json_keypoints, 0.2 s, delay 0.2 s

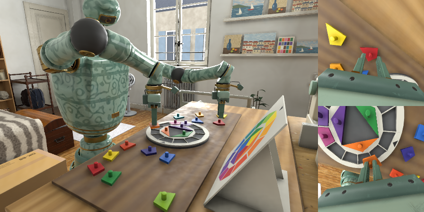R 424 -75 877, 0 -1 -100, 49 -87 1, 11. L 642 197 858, 1 -1 -100, 32 -95 1, 32. Base. Camera 782 -724 1143, -44 86 -26, 89 46 -1
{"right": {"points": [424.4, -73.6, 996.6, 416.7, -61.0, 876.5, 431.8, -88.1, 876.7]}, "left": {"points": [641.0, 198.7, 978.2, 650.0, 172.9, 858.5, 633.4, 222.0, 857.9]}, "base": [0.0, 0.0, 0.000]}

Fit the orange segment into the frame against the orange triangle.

{"right": {"points": [416.1, -52.1, 988.4, 413.0, -43.2, 868.4, 419.5, -62.1, 868.5]}, "left": {"points": [640.8, 198.1, 976.8, 650.1, 172.5, 857.1, 633.4, 221.7, 856.5]}}
